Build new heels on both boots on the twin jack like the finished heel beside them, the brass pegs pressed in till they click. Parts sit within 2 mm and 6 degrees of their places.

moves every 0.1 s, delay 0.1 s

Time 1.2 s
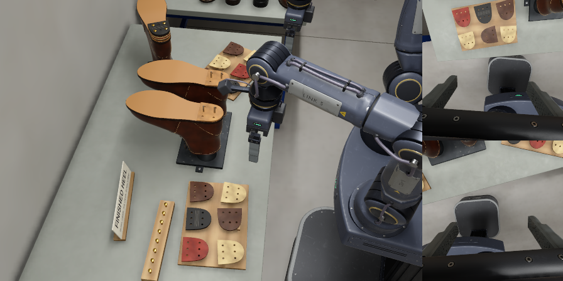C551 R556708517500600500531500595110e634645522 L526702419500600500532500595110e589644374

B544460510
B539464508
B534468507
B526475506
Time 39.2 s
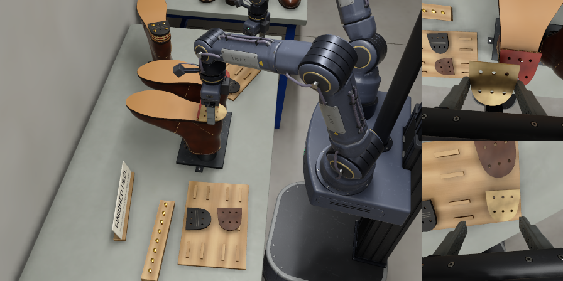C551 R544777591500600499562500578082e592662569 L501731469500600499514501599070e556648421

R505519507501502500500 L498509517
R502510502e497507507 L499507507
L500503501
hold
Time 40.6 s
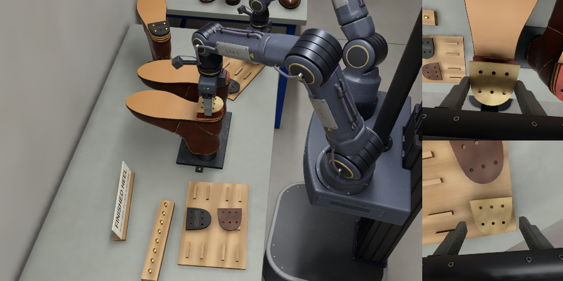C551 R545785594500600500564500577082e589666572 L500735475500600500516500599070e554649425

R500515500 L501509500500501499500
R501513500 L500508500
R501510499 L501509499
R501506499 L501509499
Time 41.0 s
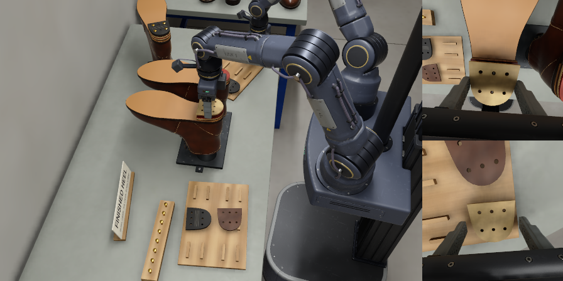C551 R545792594500600500564500577082e586669574 L500739476501600500517500599070e552650426

R501502499 L501505499
hold
hold
hold
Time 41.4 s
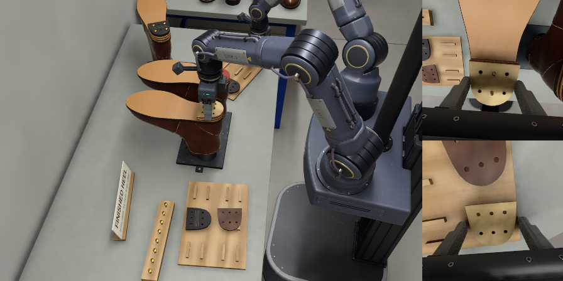C551 R545793594500600500564500577082e586670574 L500740476500600500517500599070e552650426

R500499499500500500481 L501502498500500500512
hold
hold
hold
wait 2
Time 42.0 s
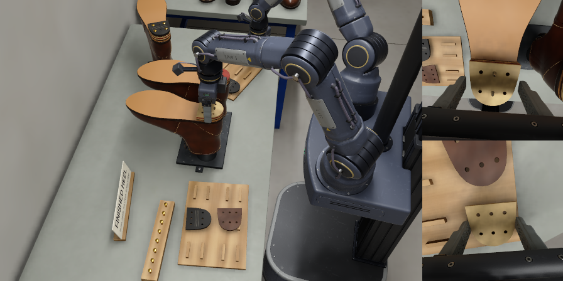C551 R545793594500600500564500577070e586670574 L500741475500600500517500599082e552650426

R501496500 L501496500
R501491500 L501491500
R499483496500499501490 L503486493500502500500
R496474489500498500500 L505481482500507500500
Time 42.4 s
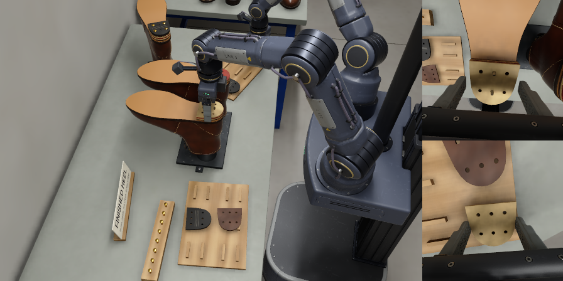C551 R545790594500600500564500577070e588668573 L500738475500600500517500598082e553649424

R492465480500496500500 L509482465500514500500
R488456470500494500500 L513488447500521500500
R485453463500493500500 L515502439500527500500
R483454460500492500500 L515519440500531500500
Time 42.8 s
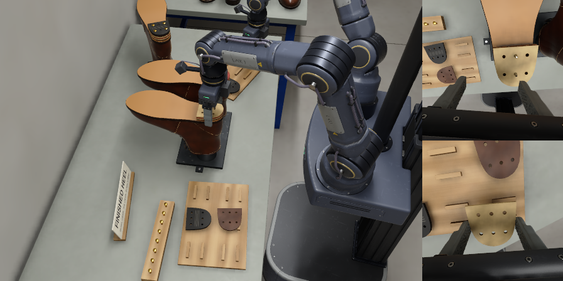C551 R541774584500600500558500581070e593658564 L504732458500600500541500591082e563646410

R482456460499491500500 L514533445500533500500
R482458459499491500500 L512541450500534500500
R482459457500491500500 L512547454499535500500
R481460455500490500500 L511551457499536500500
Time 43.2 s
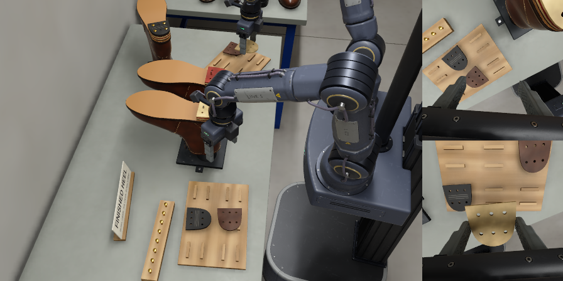C551 R532755567499600500547500588070e597652556 L509748434500600500580500560082e566646402

R481463455500490500500 L510552461500533500500
R480466454500490499500 L510554464500531500500
R478469451500490500500 L508551470500526500500
R478473449499491500500 L506542480500519501500
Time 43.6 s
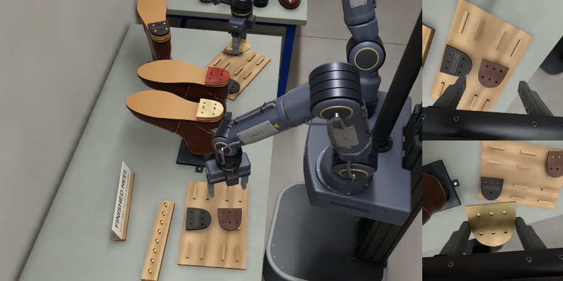C551 R522739547500600500533500595070e594650551 L513772418501600500599499515082e555652399

R478478448499492500500 L504530489500512501500
R477485446500492500500 L502519495499507500500
R478492449500493500500 L501511498499504500500
R482501458500495500500 L500504500
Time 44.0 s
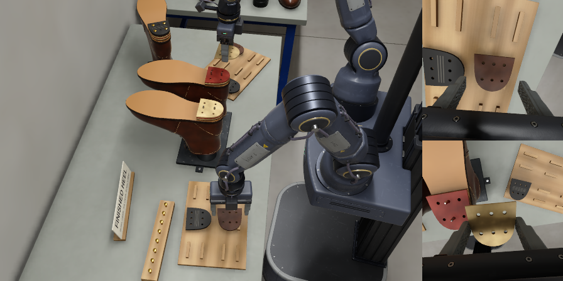C551 R511731524500600500521500598070e583652543 L513784413501600500600499499082e547656399

R488506471499496501500e481509491
R494509484
R498507494
R500503498
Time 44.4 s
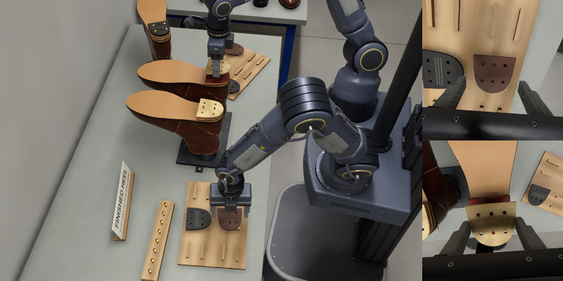C551 R506734513500600500516500599070e577655540 L513785413500600500600500498082e547657399

hold
hold
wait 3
R502499501 L501499501
hold
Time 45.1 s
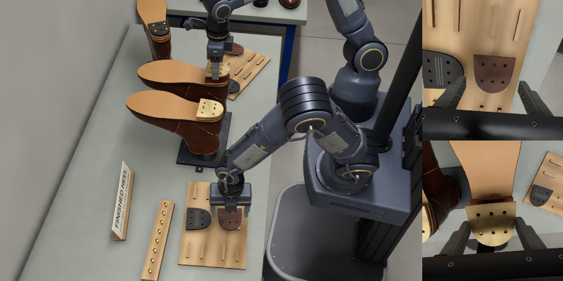C551 R506734512500600500516500599070e577655540 L513785413500600500600500498082e547656399

hold
hold
R501503501501499500500 L502506501
R501507501 L502513502
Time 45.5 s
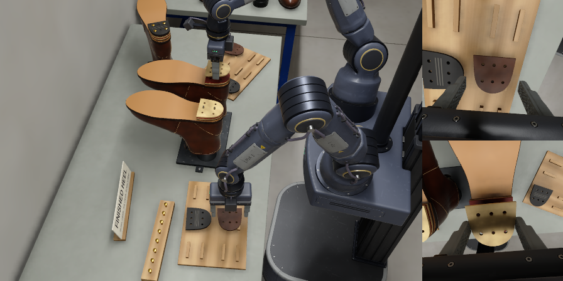C551 R506735513500600500516500599070e577655540 L513786413500600500600500498082e546657400

R501510501 L502516501
R501510501 L501514501501499501500
R501509500 L501510500
R501509501 L501506500500500500500
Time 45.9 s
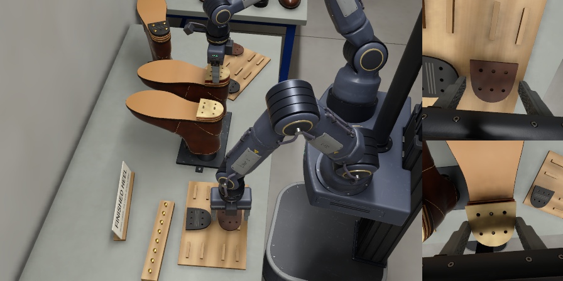C551 R506739513500600500515500599070e575656540 L514792414500600500600500499082e541661401

R502505501
hold
hold
R502503501500500499512 L501499500500500500481
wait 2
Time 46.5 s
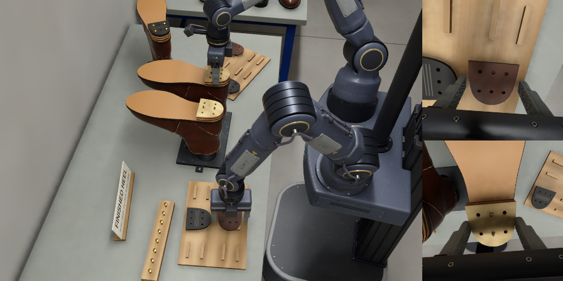C551 R506740513500600500515500599070e575656540 L514793414500600500600500499082e540661401

hold
hold
hold
R501498500
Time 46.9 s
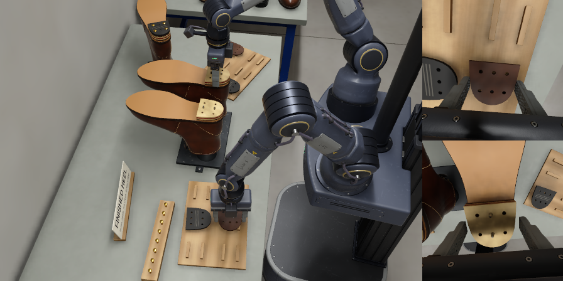C551 R506741513500600500515500599082e575656540 L514793414500600500600500499070e540661401

hold
R501496500 L501496501
R501491500 L501491501500500500490
R502486507 L500482503500497500500
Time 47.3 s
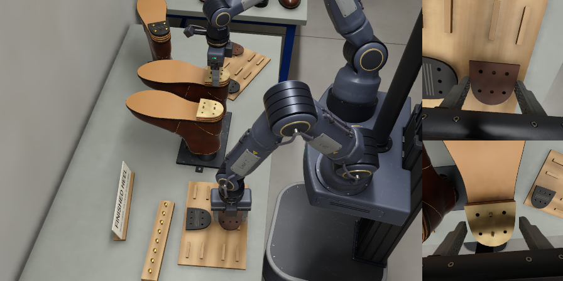C551 R506739513500600500515500599082e575656540 L514791414500600500600500499070e542660400

R504483519500501500500 L499472508500493500500
R507483536500503500500 L497460518500486500500
R510485552500504500500 L494449527500479500500
R511493561500505500500 L492443533500473500500
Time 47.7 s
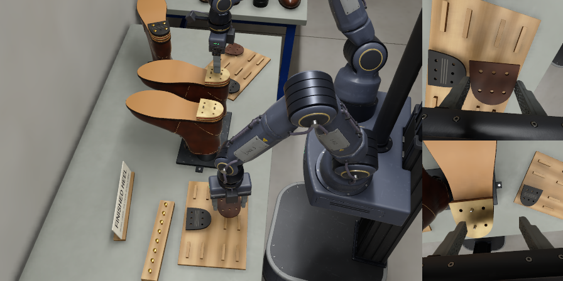C551 R509732527500600500519500598082e582653546 L512775421500600500598500519070e554652402

R512503564500505500500 L492441537500469500500
R511515560500506500500 L492444538500467500500
R510525558500506500500 L491444539500465500500
R510532555501506500500 L490446541500465500500
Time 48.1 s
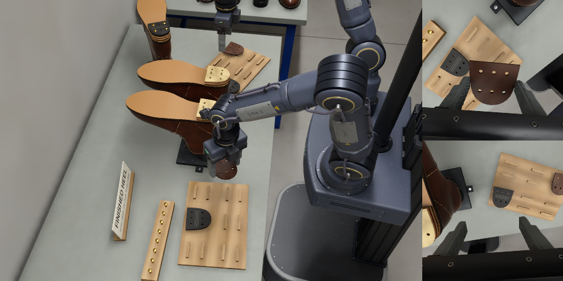C551 R514738553500600500527500596082e588654553 L509750437499600500578501563070e565646404

R510536553501506500500 L489448544500465500500
R510536551500506500500 L488459549500467499500
R509536551500507501500 L486473556500470500500
R509537552501507501500 L487488557500474500500
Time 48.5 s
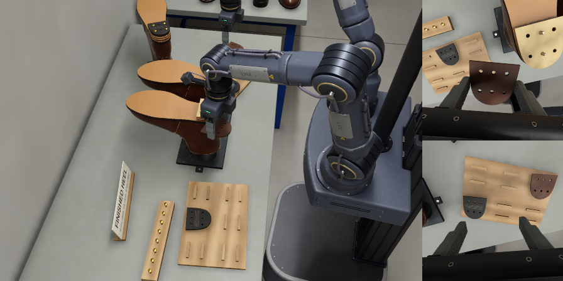C551 R518754576500600500536500593082e586659561 L504731459500600499538501592070e562646413

R510538552501506500500 L489500548501480500500
R510538550500505500500e491525525 L492507533501487500500
R509539548500505500500e491529527 L495509519501493501500
R508538542501505500500 L498507509500496501500
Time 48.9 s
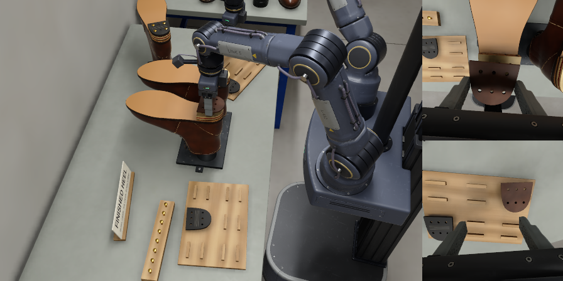C551 R523771599500600500544500590082e583670572 L500733475500600500517500599070e555648424

R506534531 L500503503
R503526518501502501500
R502517508
R502509502500501500500
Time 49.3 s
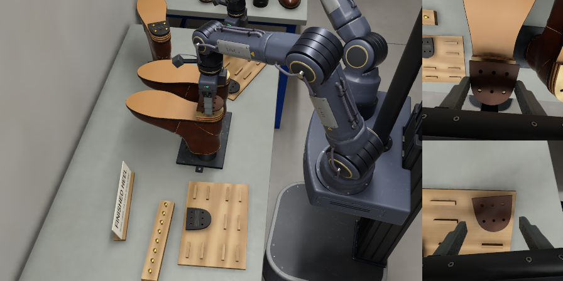C551 R525784609500600500547500588082e580678577 L500734476500600499515501599070e554649425

R501504500
R500500499
hold
hold
hold
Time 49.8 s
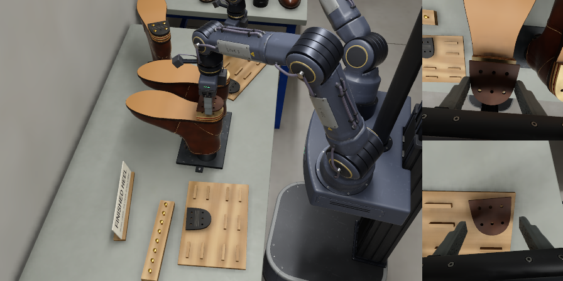C551 R525785609500600500548500588082e579679578 L500734476500600499516501599070e554649425

hold
R500498498 L501500498
hold
L500499498
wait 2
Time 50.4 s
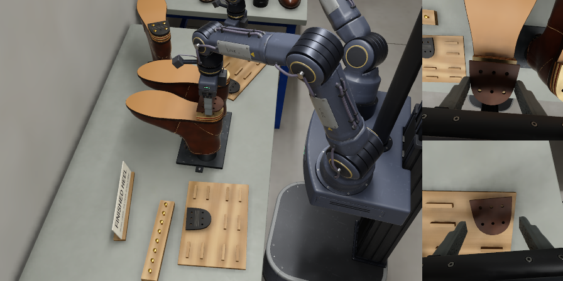C551 R525785608500600500548500588082e579679578 L500734476500600499516501599070e554649425

R501506499 L502503499501500500500
R501512499500500501500 L502507499
R501515499 L501509499
R501513499 L501508499
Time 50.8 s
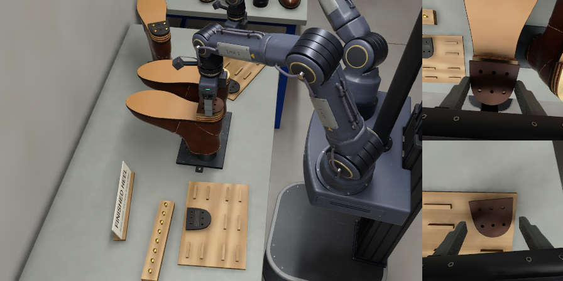C551 R525788608500600500548500588082e578681579 L500736476500600500516500599070e554649425

R501510499 L501507499
R501506499 L501506499
hold
R500500499
